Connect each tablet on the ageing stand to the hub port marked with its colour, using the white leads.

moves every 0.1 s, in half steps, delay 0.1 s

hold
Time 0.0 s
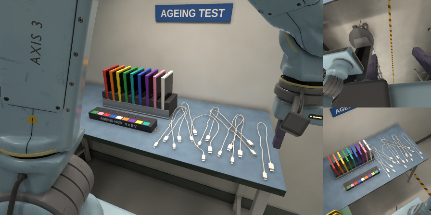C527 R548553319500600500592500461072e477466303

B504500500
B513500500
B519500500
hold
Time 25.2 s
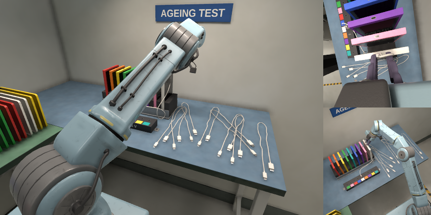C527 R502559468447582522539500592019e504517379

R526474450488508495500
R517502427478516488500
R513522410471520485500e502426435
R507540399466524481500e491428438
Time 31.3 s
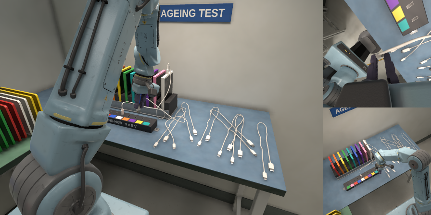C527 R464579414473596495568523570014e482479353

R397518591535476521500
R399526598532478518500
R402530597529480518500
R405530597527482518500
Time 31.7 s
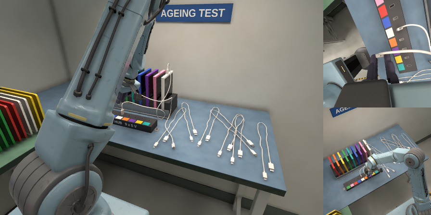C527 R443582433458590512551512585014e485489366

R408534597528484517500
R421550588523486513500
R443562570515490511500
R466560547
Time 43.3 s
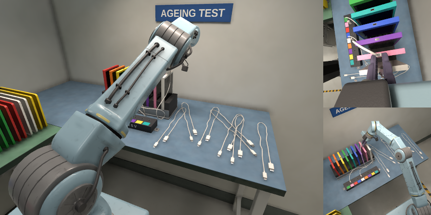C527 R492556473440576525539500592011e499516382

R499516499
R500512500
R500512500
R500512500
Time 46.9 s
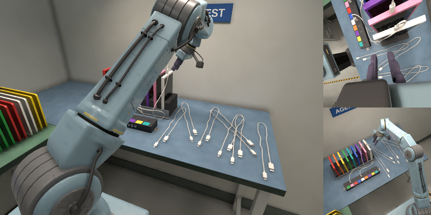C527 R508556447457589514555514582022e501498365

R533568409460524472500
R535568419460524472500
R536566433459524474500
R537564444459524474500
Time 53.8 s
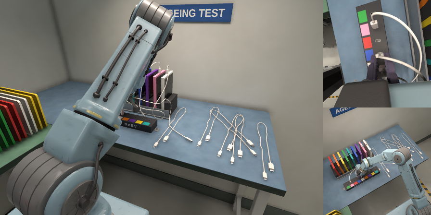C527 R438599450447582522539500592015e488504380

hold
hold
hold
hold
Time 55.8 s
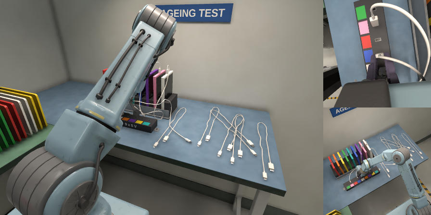C527 R438603449446581522538500592015e489507382

hold
hold
R500516500
R500520500
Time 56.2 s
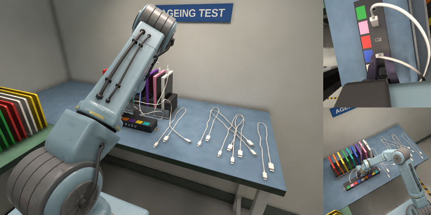C527 R438603449446581523538500592015e489507382

R500524500
R500522500
hold
hold
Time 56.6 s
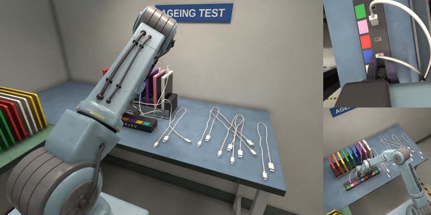C527 R438604449446581523538500592015e490508382

hold
R500522500
hold
hold
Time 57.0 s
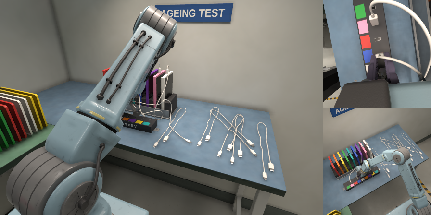C527 R438604449446581523538500592015e490508382

hold
R500514500
R500506500
R500502500
R500500500499500499510
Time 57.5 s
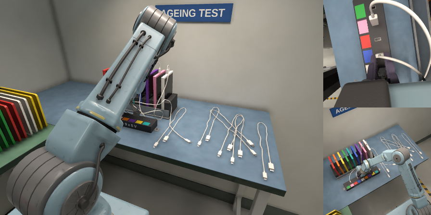C527 R438604449446581522538500592015e489508382

R500498500499500499508
hold
hold
R504496498
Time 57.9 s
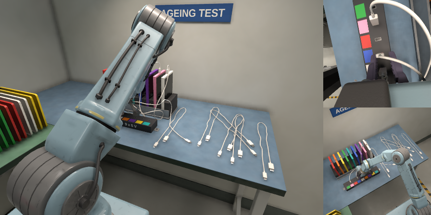C527 R437604449447582522538500592025e488507382

R517474493
R530448481
R536426457
R540420434497502497495
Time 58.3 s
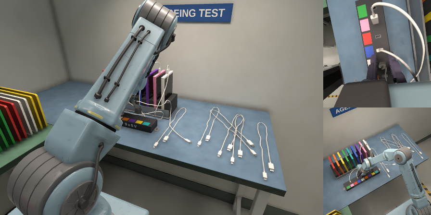C527 R442596446447582522538500592023e491499374

R561440417485510489500
R584470412472518483500
R602496417463522478500
R609508420460524475500e462466474
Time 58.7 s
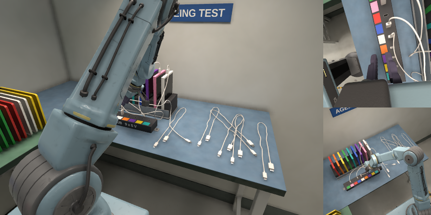C527 R457586429457589515547508588018e487485360

R609512426459526474500
R608514430460526472500
R609516442459526471500
R602516452459526471500
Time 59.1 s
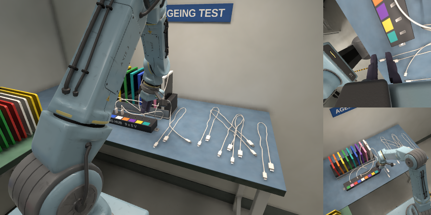C527 R480588413476597495566521572018e482482359

R600518463457526473500
R598518472457526473500
R595522483459526471500
R593522492459524471500
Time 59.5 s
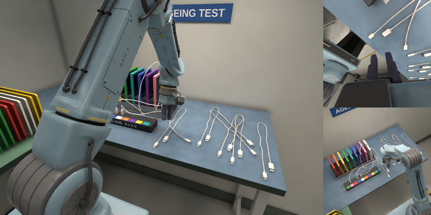C527 R501591406491594468583525550018e483489368

R591522498459524471500
R587522502459526471500
R576524509459526471500
R561528519457524473500
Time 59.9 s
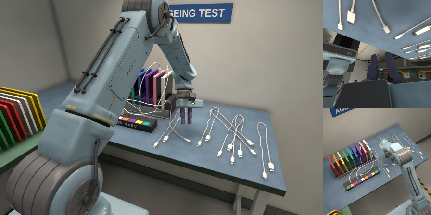C527 R520595405500582442595518526018e486506383

R525530538462524474500
R494534554465522476500
R482530553472516480500
R481526542479512487500
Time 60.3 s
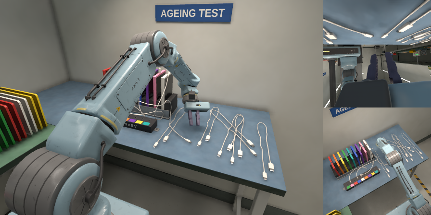C527 R524602414502563422600505506018e484530397

R486514522488506492500
hold
R500500500500500500500
hold
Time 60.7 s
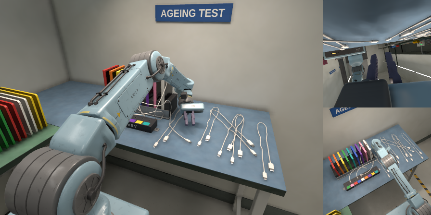C527 R522604418502557418600500502018e483537399

hold
R499504489500486500500
R497508476500470500500
R492512466500458500500
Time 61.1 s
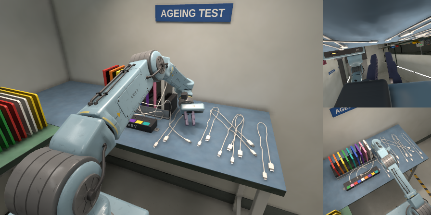C527 R522605417507557418600500509018e480532399

R494514462500450500500
R495516461500446500500
R492518464500446500500
R501500501500500500500
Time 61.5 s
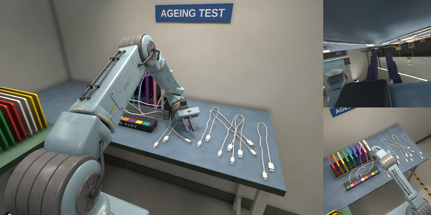C527 R522607410529557423594500535018e475524397

hold
hold
hold
hold
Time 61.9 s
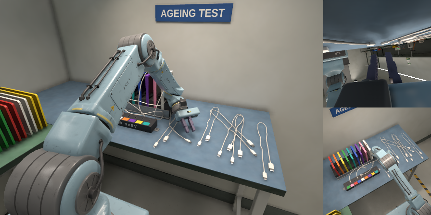C527 R522607410529557423593500536018e475524397

R498502487500492500500
R497506476500482500500
R494508468501472499500
R494514468501464499500
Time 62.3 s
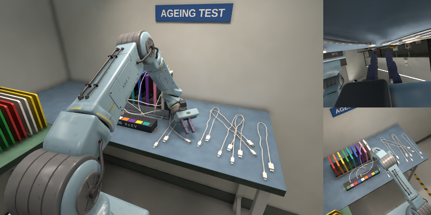C527 R522608406536557426590500544018e473519396

R491520484500462500500
R490526499500466500500
R493524505500480500500
R497518500500492500482
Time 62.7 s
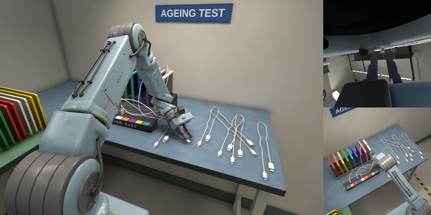C527 R520613403554557438576500565018e468517396

hold
R500502500
hold
hold
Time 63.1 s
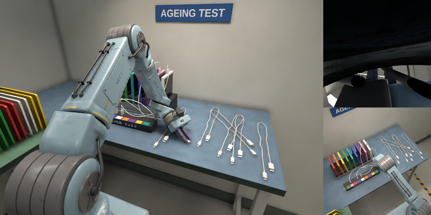C527 R520614403555557439574500567011e468517396

hold
hold
hold
R497472497
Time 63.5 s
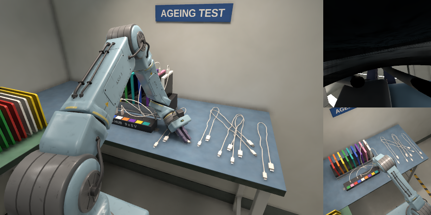C527 R520614403555557439575500567010e468517396

R494440495503500503500
R485406502509498511500
R475386516514496520500
R463380532520492529500
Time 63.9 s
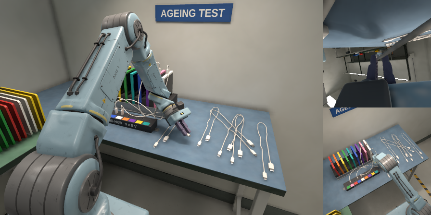C527 R517599404552563442574501568010e466501386

R459382546526490537500
R455384553529488542500
R454384558532488545500
R451390564532488545500
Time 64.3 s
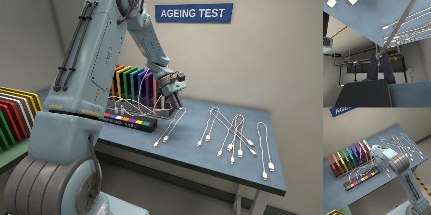C527 R508573414536585461567506574010e468484368

R449392569531488546500
R446404578531488546500
R444416587534488546500
R443432599532488548500
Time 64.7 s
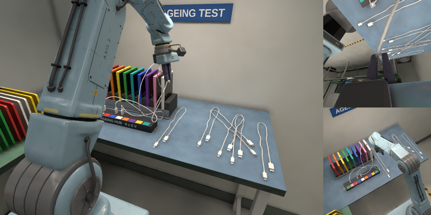C527 R496551429507599485556509582010e471480361

R444448608532488548500
R442472622531488546500
R442490628531490544500
R443504632529490542500
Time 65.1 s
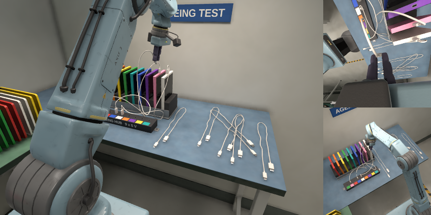C527 R483540453474596507546506589010e478491372

R449514623528492538500
R459544603521494530500
R474576576514496520500
R487578547506498511500
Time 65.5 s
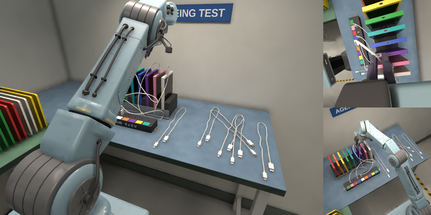C527 R474545476451585521539500592010e482510388

R494560524
R499534510
hold
R501506501
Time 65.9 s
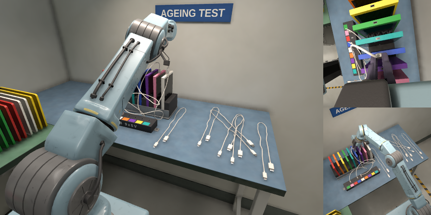C527 R472555481448582522538500592010e483515390

hold
hold
hold
R501500499
hold
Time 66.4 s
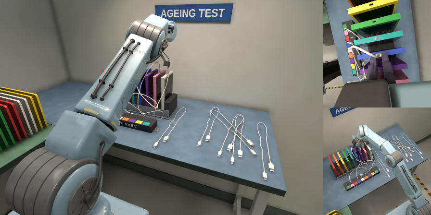C527 R473556481448583522538500592010e483515390

hold
R500502500
hold
hold
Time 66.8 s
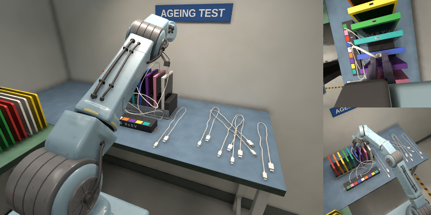C527 R473556481448583522538500592010e483515390

hold
R500506500501500501500
R500512500500500503500
R500512500
R499510501
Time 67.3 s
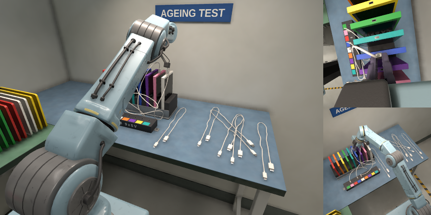C527 R473558481447582522539500592010e483516390

R497510500
R500512500
R500516500
R500522500
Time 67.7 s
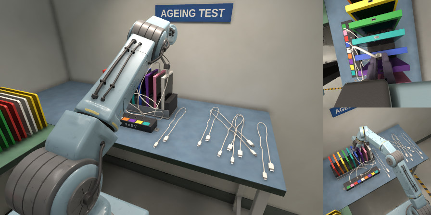C527 R473559481447582522539500592010e484515390

hold
hold
hold
R500522500
R500526500
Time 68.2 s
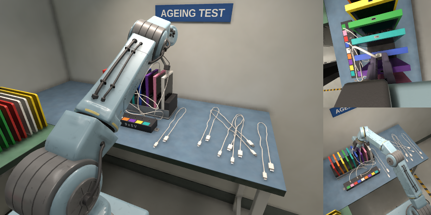C527 R473560481446581523539499592010e484515390

R500530500
R499532501
hold
hold
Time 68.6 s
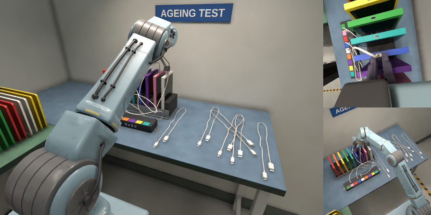C527 R473560481446581523539499592010e484515390

hold
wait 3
R500516500
R500508500
R499502501
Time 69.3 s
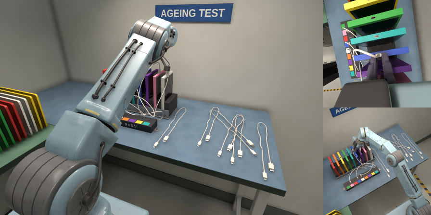C527 R473560481446581523538500592010e484515390

R499500501499500499510
R500500500500500500508
hold
R501500501
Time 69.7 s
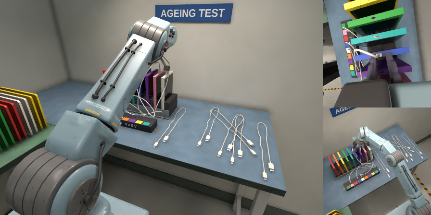C527 R473560481446582522538500592019e484516390

R503496500
R515474492
R530446481499500499505
R542424459497504497500
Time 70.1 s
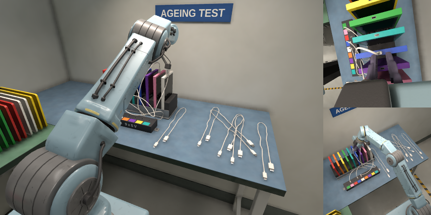C527 R476555479447582522538500592019e485514389

R543424440493506496500
R530462425486512495500
R515510420477518493500
R508534416473520492500
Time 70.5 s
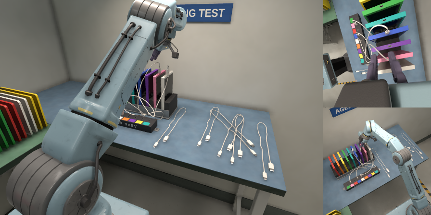C527 R482547464452586518547508588024e486499376

R509542403468524490500
R509552388465528488500
R510556378461530487500
R510560378458532487500
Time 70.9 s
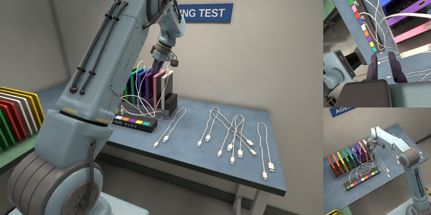C527 R484557441462592504565524572024e482486364

R514562389457532485500
R514560394455532484500
R516556410457532485500
R520558418455534484500
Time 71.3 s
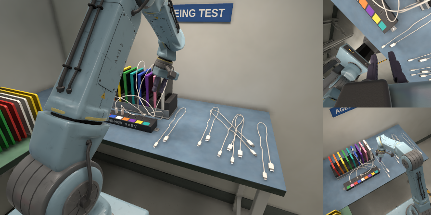C527 R488570418470594483583535544024e478482361

R520558432455534484500
R519556442455532484500
R521552452457532485500
R522552461457532485500
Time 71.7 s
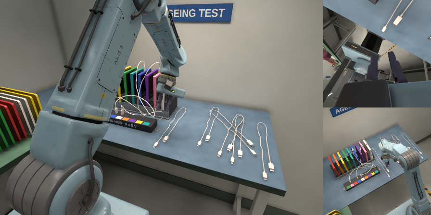C527 R492582405473588460594534510024e478487367

R523552462457534485500
R522550466457532485500
R521550489457532485500
R517552520458532487500
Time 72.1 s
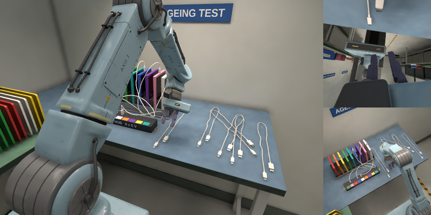C527 R497593399469574441595521477024e481499379

R513550552461530487500
R510542576468526488500
R506534580474520490500
R504528568478516494500
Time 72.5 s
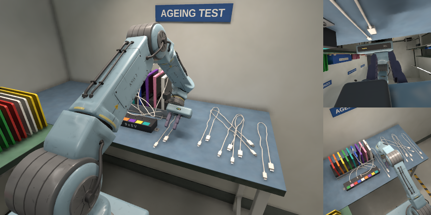C527 R499602413463561430589504455024e485521393

R501518544487510496500
R500508518
hold
hold
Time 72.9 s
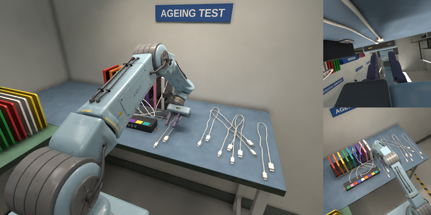C527 R499604418460558428587499451024e486530396

R500502497
R497506489
R492512482
R487518475e486488501
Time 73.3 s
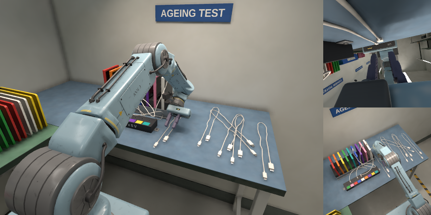C527 R499606416460558428587500451024e485529396

R486524468
R487532470
R492536476
R495528488
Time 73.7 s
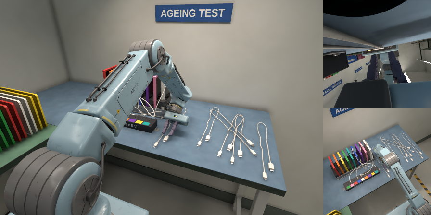C527 R496612410460558429587500451024e483528396

R497518495
R500508500
hold
R501502501500500500476
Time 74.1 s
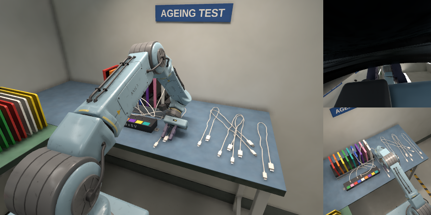C527 R496614410460557428587500451024e483529397

hold
hold
hold
hold
